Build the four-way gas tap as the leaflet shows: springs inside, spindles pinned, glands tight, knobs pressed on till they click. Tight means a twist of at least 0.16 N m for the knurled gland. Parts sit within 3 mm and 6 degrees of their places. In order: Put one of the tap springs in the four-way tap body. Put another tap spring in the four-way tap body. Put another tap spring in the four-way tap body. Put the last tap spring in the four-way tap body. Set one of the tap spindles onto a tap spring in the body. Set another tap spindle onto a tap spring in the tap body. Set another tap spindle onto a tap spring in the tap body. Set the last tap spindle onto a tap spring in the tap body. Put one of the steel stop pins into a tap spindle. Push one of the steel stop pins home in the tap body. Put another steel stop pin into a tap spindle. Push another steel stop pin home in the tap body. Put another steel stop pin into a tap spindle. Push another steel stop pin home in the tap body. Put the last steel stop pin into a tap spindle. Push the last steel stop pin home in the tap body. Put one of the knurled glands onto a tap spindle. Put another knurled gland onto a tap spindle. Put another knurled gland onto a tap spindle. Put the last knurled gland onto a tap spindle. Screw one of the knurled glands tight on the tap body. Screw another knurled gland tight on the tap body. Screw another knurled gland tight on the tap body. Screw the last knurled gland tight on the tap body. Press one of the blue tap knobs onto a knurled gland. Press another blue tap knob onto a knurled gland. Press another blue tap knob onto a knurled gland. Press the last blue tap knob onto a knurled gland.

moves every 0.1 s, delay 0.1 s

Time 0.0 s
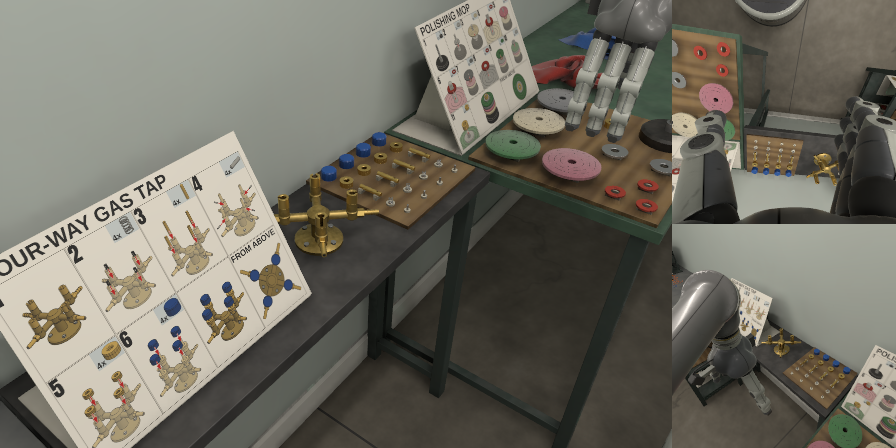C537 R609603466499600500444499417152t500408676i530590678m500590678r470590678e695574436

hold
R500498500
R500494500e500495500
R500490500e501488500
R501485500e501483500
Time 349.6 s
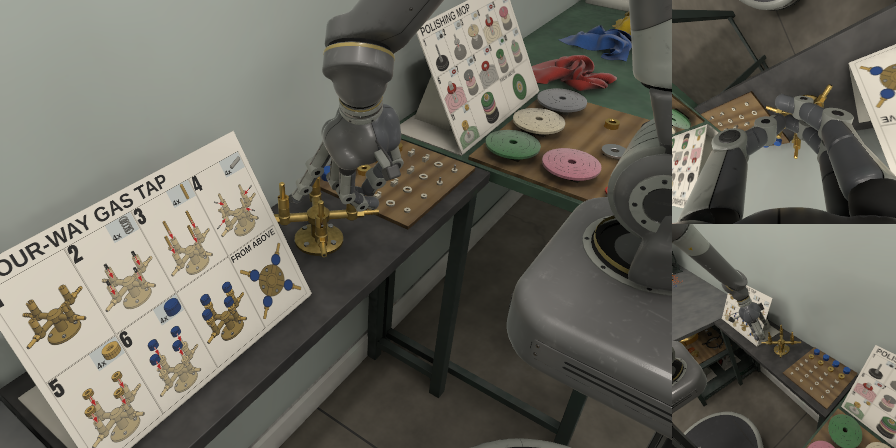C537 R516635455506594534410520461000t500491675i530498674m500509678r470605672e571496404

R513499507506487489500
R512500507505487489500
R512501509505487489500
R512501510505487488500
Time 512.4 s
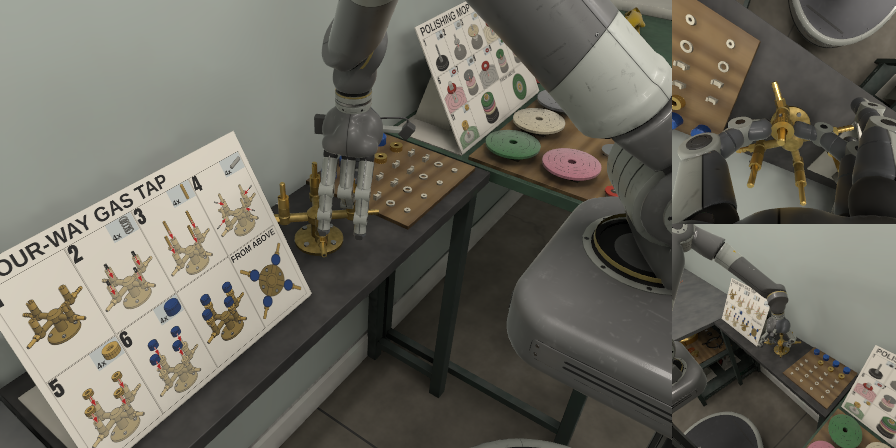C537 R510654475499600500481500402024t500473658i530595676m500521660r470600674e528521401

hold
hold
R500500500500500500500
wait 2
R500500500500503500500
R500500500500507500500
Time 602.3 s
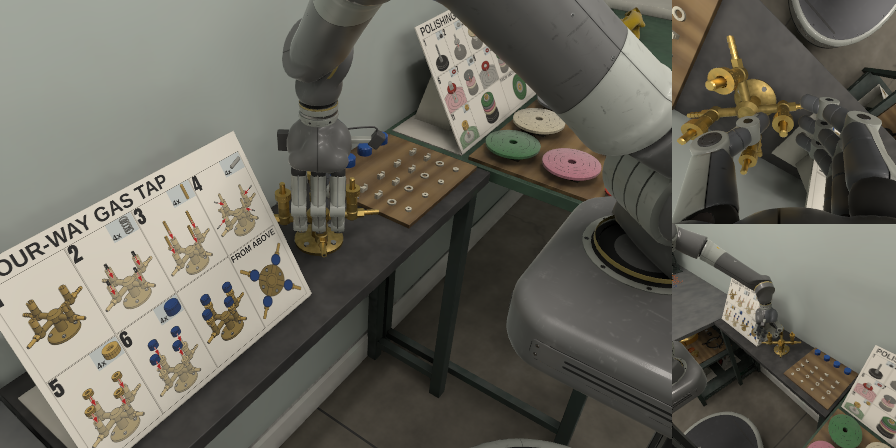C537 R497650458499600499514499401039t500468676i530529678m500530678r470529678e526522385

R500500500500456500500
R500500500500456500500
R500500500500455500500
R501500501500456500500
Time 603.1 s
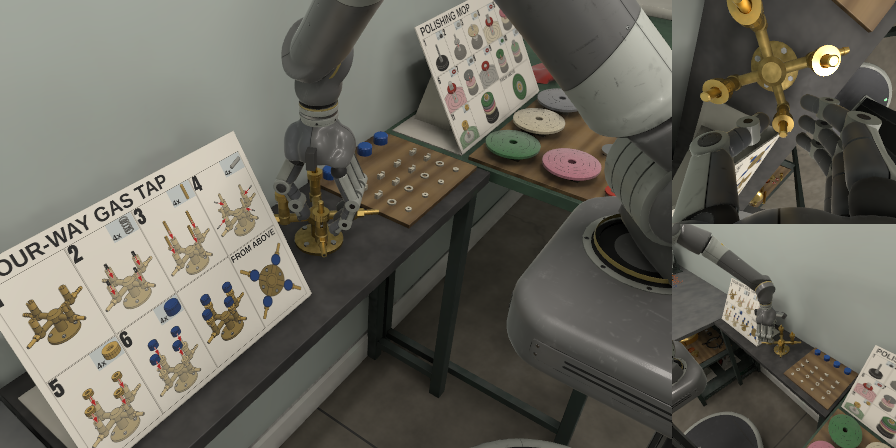C537 R497650459501600499600499497039t500468676i530529678m500530678r470529678e533515395

R501500500500455500500
R500500500500456500500
R499500501500456500500
R500499501500456500500
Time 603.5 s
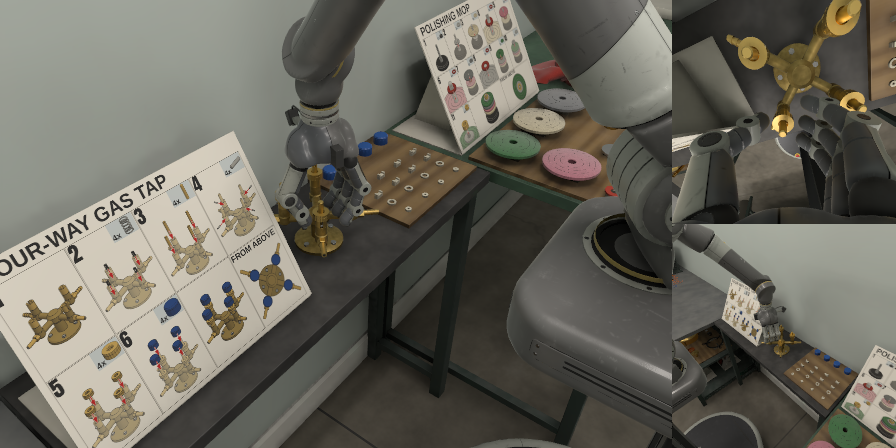C537 R497650459501600500578499562039t500468676i530529678m500530678r470529678e537513400

R500499500500456500500
R500500500500455500500
R500500500500455500500
R500500500500456500500
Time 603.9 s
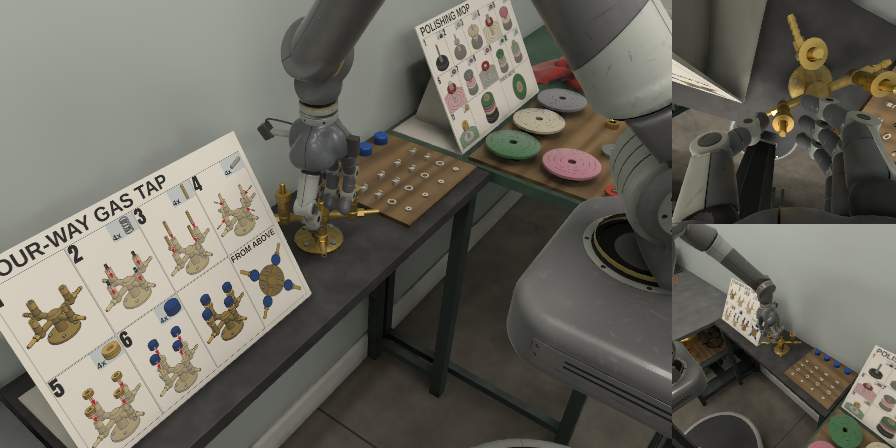C537 R497650459501600501520499598039t500468676i530529678m500530678r470529678e540511405

R500500500500458500500
R500500500500466500500
R500500500500475500500
R500500500500487500500
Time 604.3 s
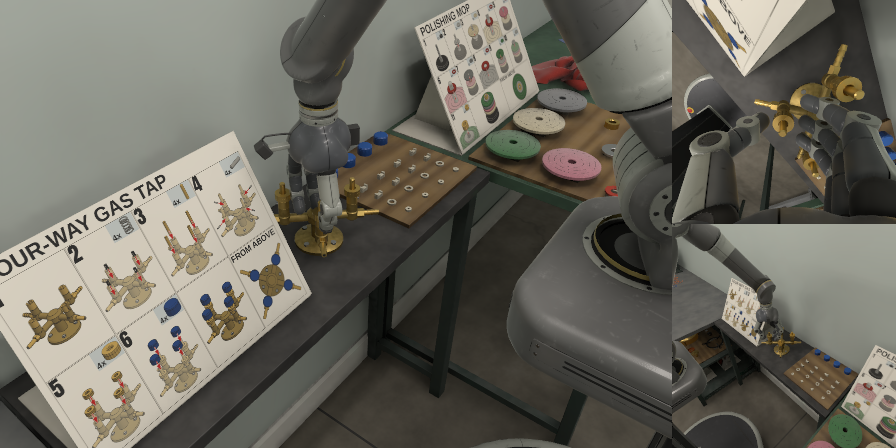C537 R497650459501600501462499593039t500468676i530529678m500530678r470529678e543510409

hold
hold
Rt500504500i500496500m500495499r500497500
Rt500510500i500490500m500494499r500490500
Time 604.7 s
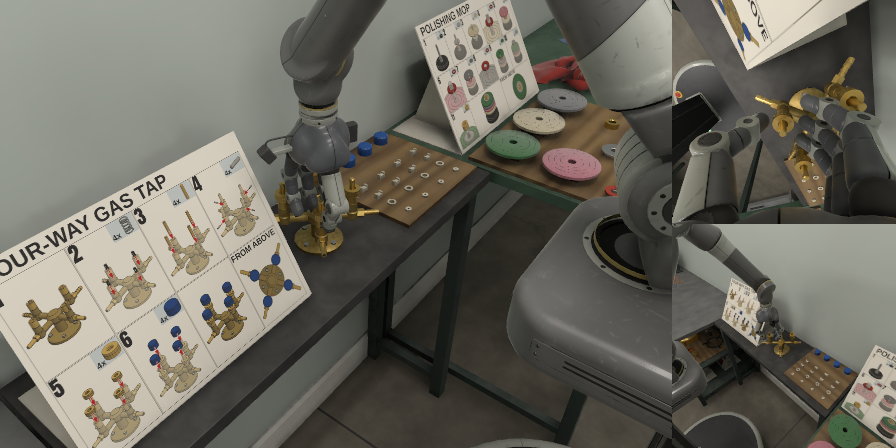C537 R497650459501600501456499590038t500468676i530529678m500530678r470529678e543510409

Ri500495500m500494500
Rt500504500i500495500m500496500r500496500
Rt500499500i500497500m500496500r500497500
Rm500495500
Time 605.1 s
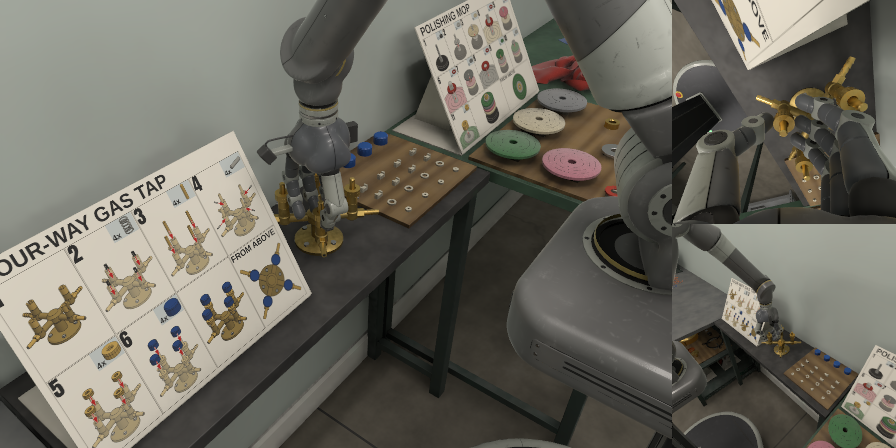C537 R497650459501600501456499590027t500474676i530522678m500524678r470521678e543510409

Rt500504499i500499500m500499500r500499500
Rt500508498i500499499m500499499r500498499
Rt500511497i500498499m500498499r500497499
Rt500509497
Rm500496499
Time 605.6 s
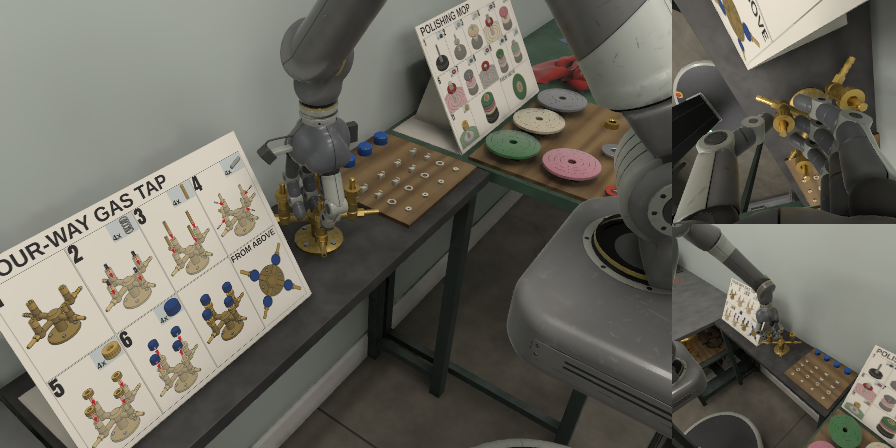C537 R497650459501600501456499590025t500476676i530520677m500524678r470519677e543510409

R499499501t500507498
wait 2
R499500501500508500500
R500500501500518500500
R500499501500529501500
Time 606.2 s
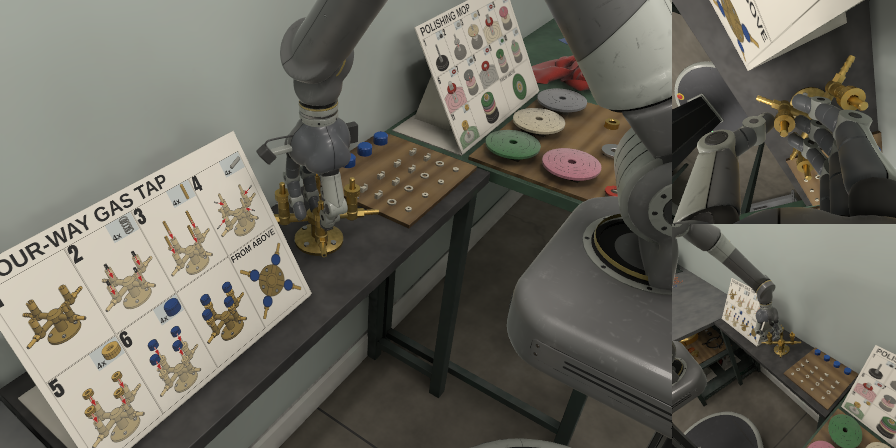C537 R497650459501600501464499593025t500476676i530519677m500524678r470518677e543510408

R500500501500537501500
R500500502500540500500
R500500502500541500500
R500500501500541500500
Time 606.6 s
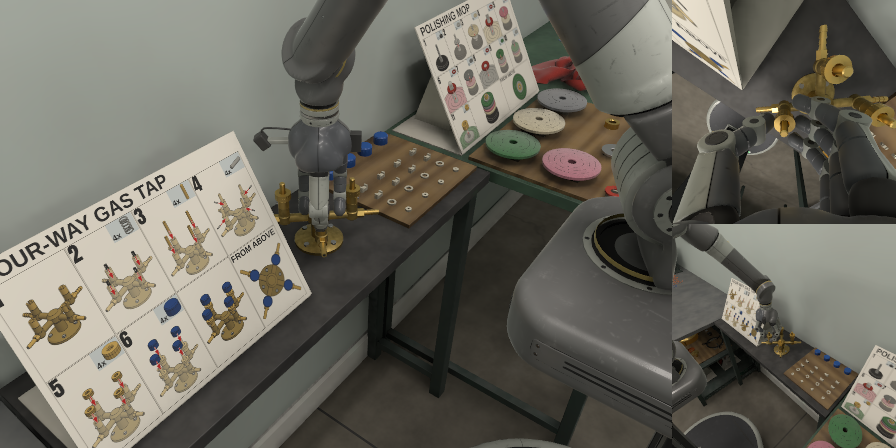C537 R497650459501600501519499598025t500476676i530519677m500524678r470517677e540511404

R501500501500540500500
R501500501500541500500
R501500501500541500500m500495499
R501500501500540500500
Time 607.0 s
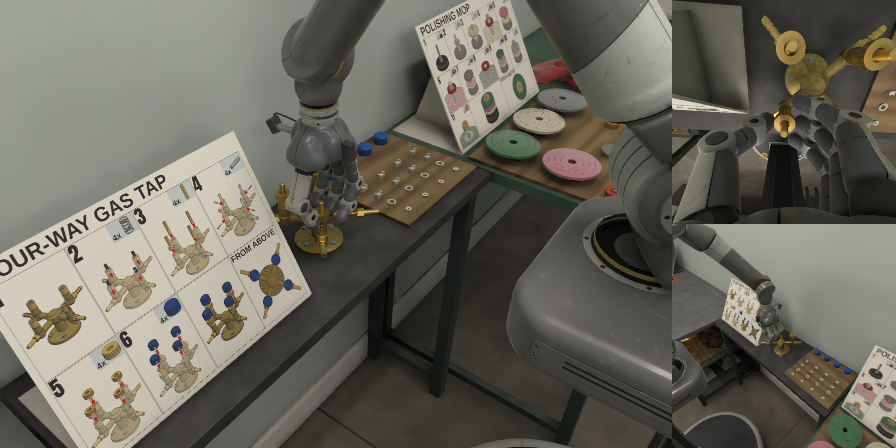C537 R497650459501600500573500568025t500476676i530519677m500524678r470517677e537513399

R502500501500540500500t500507498i500499500r500499500
R502500501500541500500
R502500500500541500500m500495498
R502500500500540499500
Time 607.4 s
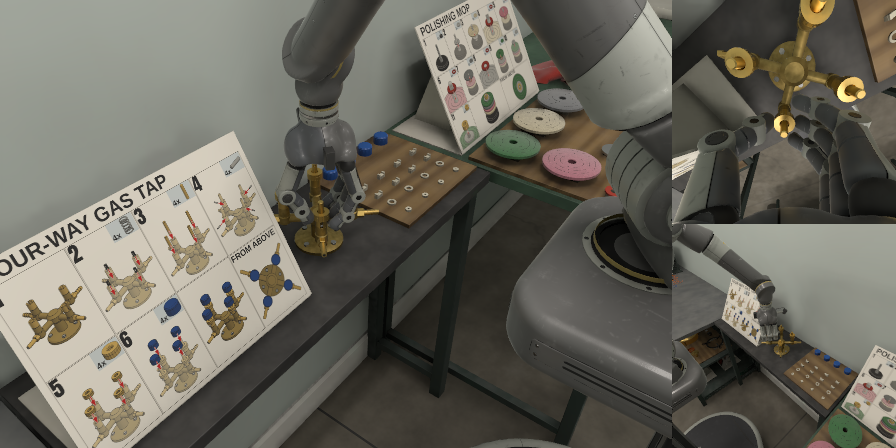C537 R497650459500600499599500513025t500476676i530518677m500524678r470517677e533515395

R502500500500541499500
R502500500500541500500
R502500500500540500500
R502500499499540500500
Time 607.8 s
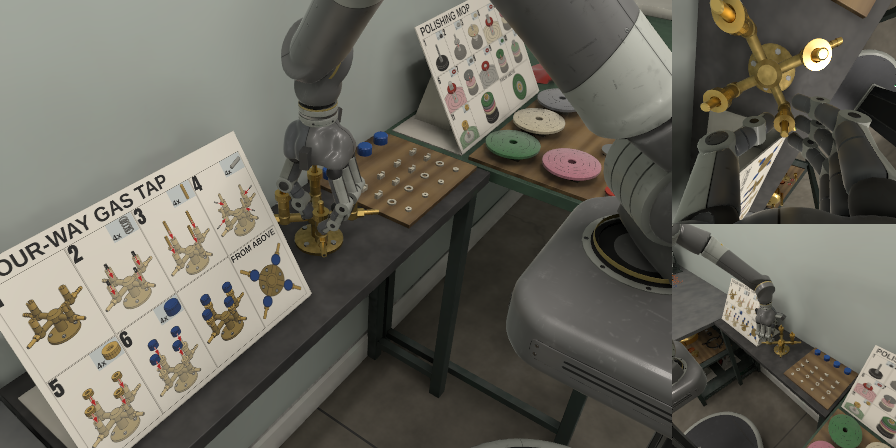C537 R497650459500600499588500452025t500476676i530518677m500523678r470517677e530518390

R501500499499540500500
R501500499500540500500
R501500499500540500500
R501500498500541500500
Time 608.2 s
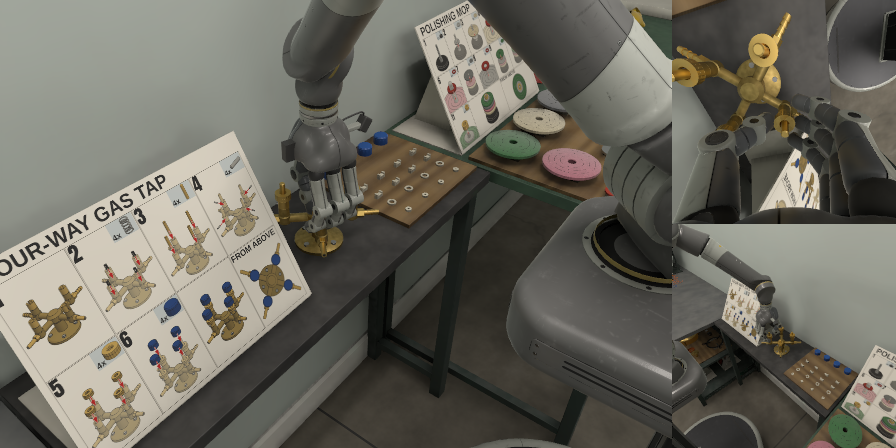C537 R497650459499600499544500410025t500476676i530518677m500524678r470517677e527521386

R501500499500541499500
R501500499499540499500
R500500498499540500500
R500500498500540500500m500495499
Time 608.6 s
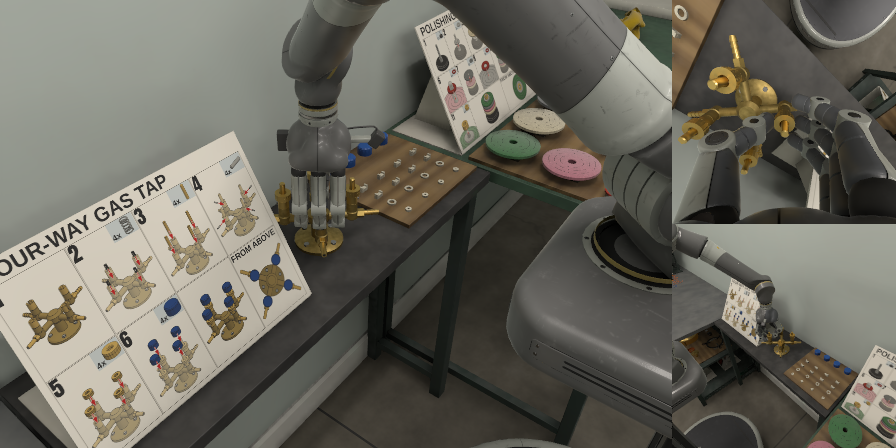C537 R497650459499600500483499402025t500476676i530518677m500524678r470517677e524524383

R500500498500540500500
R500500499500540500500
R500500499499541500500
R499500499500541500500
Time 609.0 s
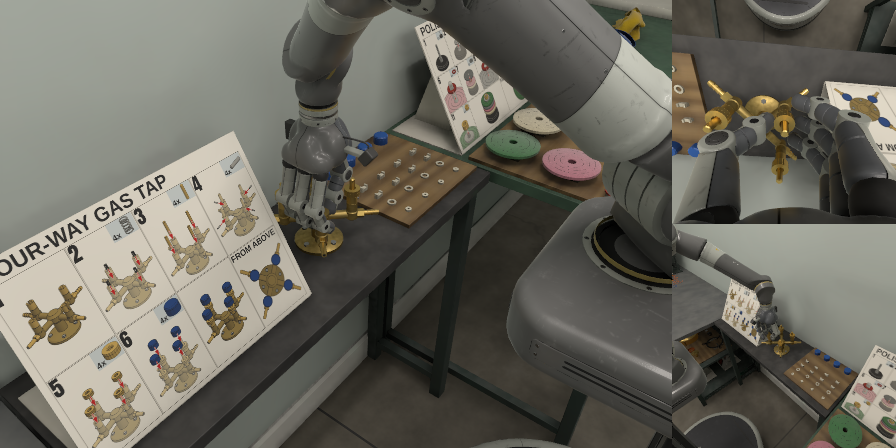C537 R497650459499600501428500430025t500476676i530518677m500524678r470517677e522527380

R499500499500540500500
R499500499500540501500t500508498i500499500
R499500500500540501500
R499500500499540500500
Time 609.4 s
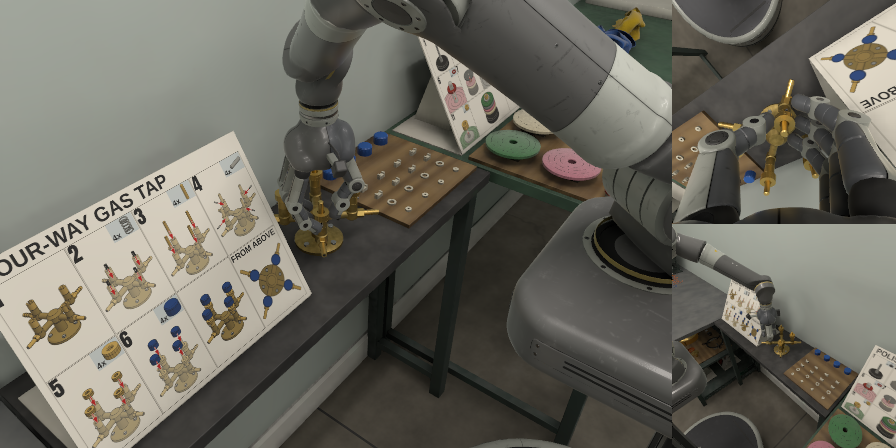C537 R497650459499600501401499486024t500476676i530518677m500524678r470517677e520530378

R499500500499540500500
R498500500500540500500
R499500500500539500500
R499500500500532500500m500494498
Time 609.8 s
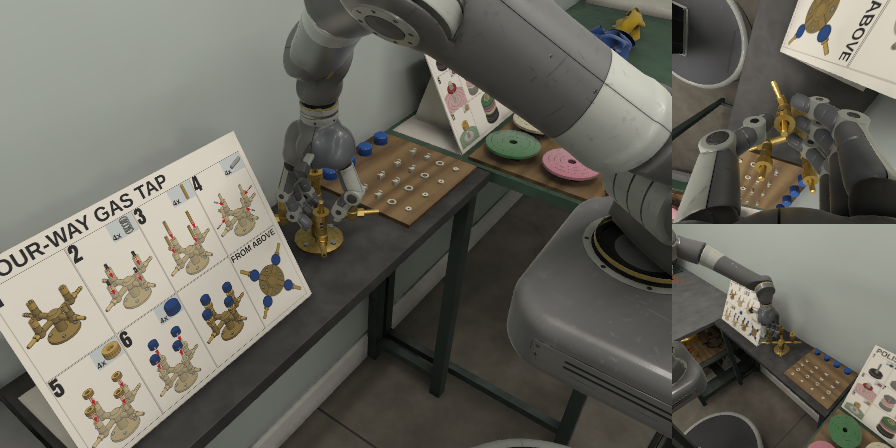C537 R497650459500600501411499545024t500476676i530517677m500524678r470517677e518532376

R498500500500523500500
R499500501500512500500
R499500501
hold
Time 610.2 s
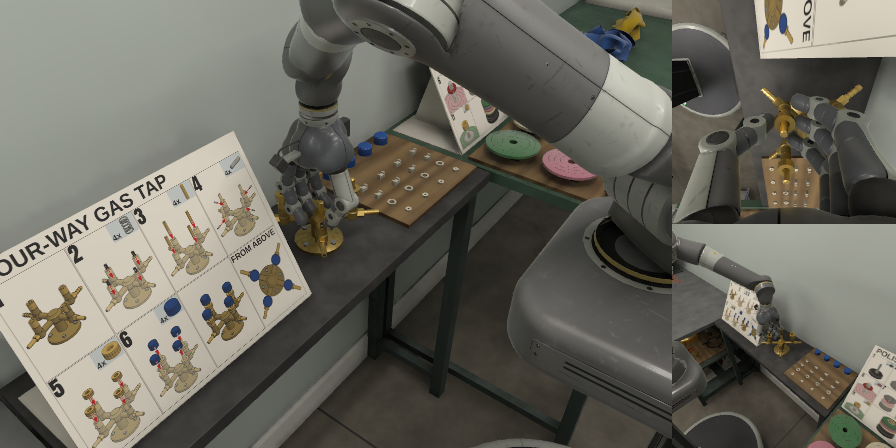C537 R497651459501600501428500569024t500476676i530517677m500524678r470517677e518533376

hold
Rt500504499m500497499
Rt500499500m500499500
Rt500498500i500502500m500501500r500502500
Rt500497500i500503500m500503500r500503500
Rt500497500i500505500m500505500r500505500
Rt500493500i500510501m500508500r500510501
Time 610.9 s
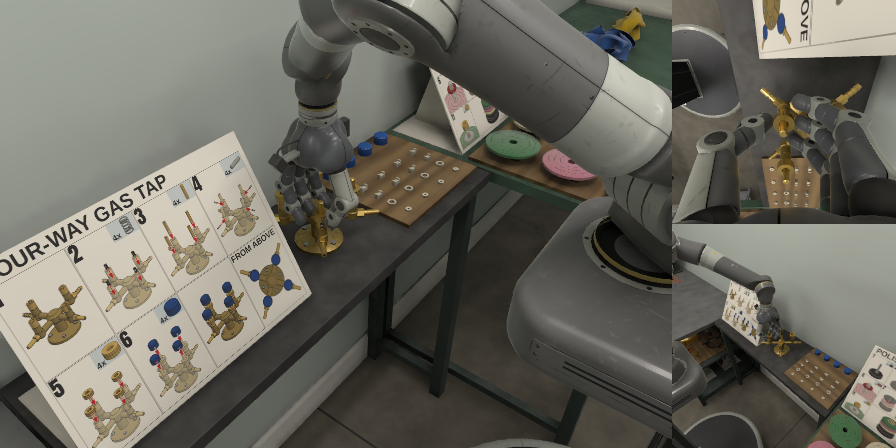C537 R497651459500600501428500569030t500473676i530520677m500526678r470519677e518533376

Ri500510501m500504500r500510501
Rr500508501
Rt500499499
Ri500502500m500499500
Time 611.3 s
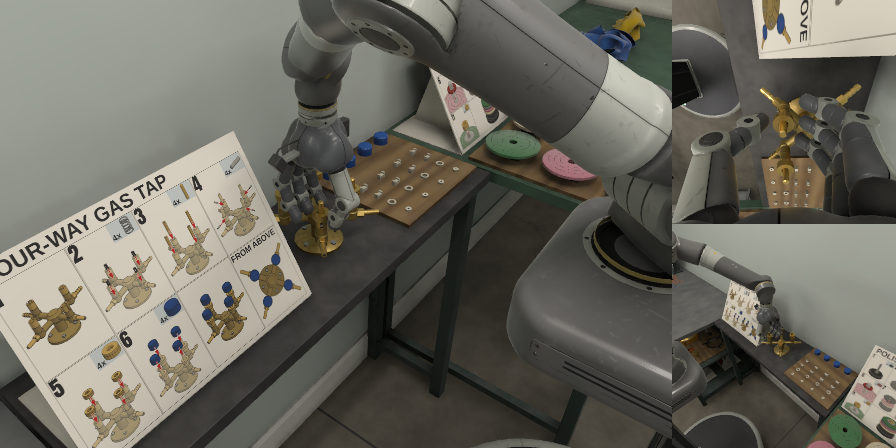C537 R497651459500600501427500569040t500467676i530529678m500531678r470529678e518533376

R500500500500495500500
R500500500500486500500r500501500
R500500500500475501500
R500500500500463501500e502497501
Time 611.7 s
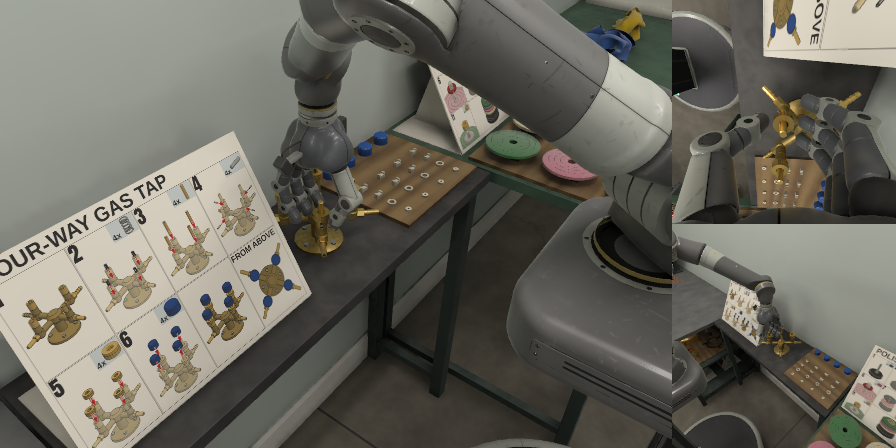C537 R497651459500600501414499551039t500468676i530530678m500530678r470530678e519532377

R500500499500457500500
R500500499500456499500
R500500500500456500500
R500500500500455500500
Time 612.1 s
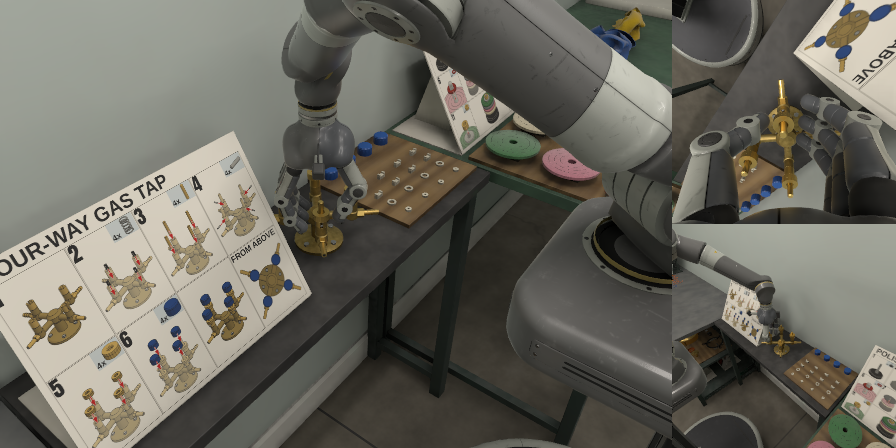C537 R496651459499600500401499486038t500468676i530530678m500530678r470530678e520530378

R501500500501455500500
R501500500501455500500
R501499500500456500500
R500500499500456500500
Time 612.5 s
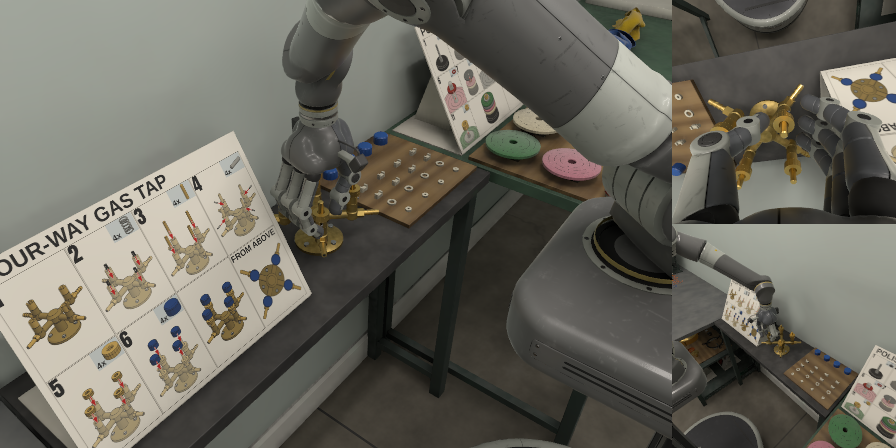C537 R497651459499600500433499425038t500468676i530530678m500530678r470530678e522527380

R500500500500455500500
R501500500500455500500
R501500500500456500500
R500500500500456500500
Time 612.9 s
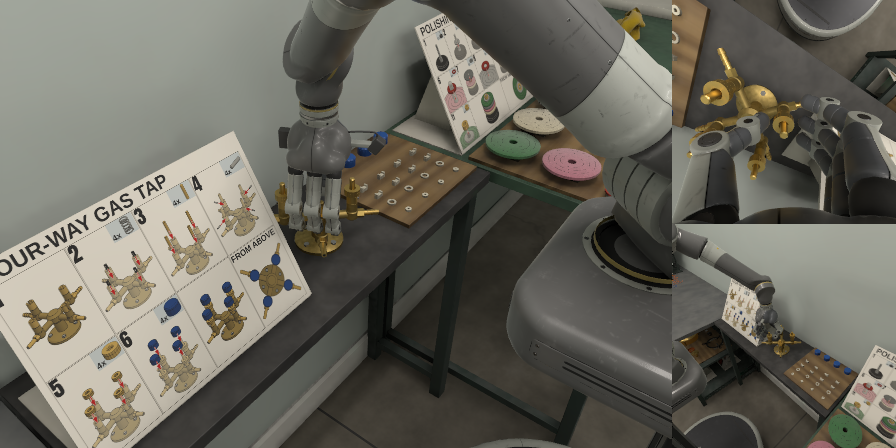C537 R497651458499600499497499400038t500468676i530530678m500530678r470530678e525523384

R500499500500456500500
R500499500500455500500
R501499500500455500500
R500500500500456500500
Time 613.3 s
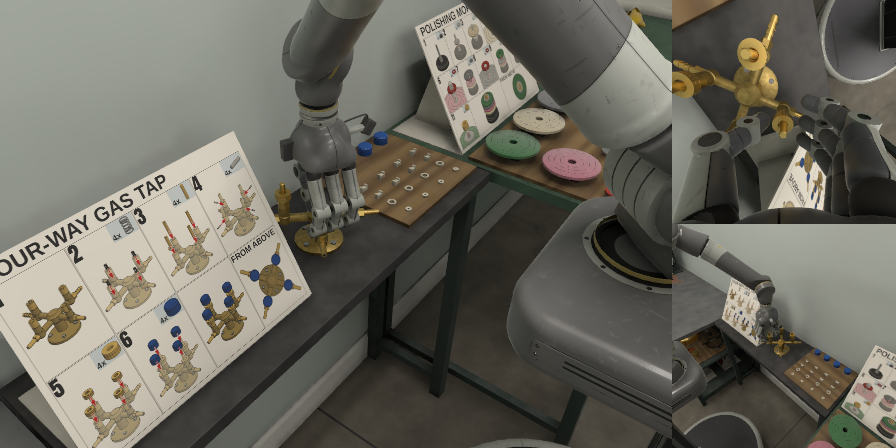C537 R497651458500600499562499422038t500468676i530530678m500530678r470530678e528520388

R500500500500456500500
R500500501500456501500
R501499501500455501500
R501500500500455500500
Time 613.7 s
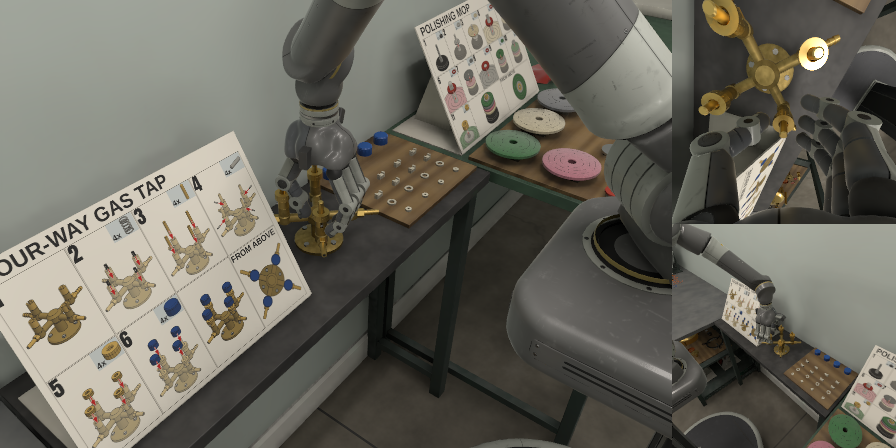C537 R497651459500600499598500480038t500468676i530530678m500530678r470530678e532516393

R500500500500456500500
R500500501500456500500
R500499501500456500500
R500500500500456500500
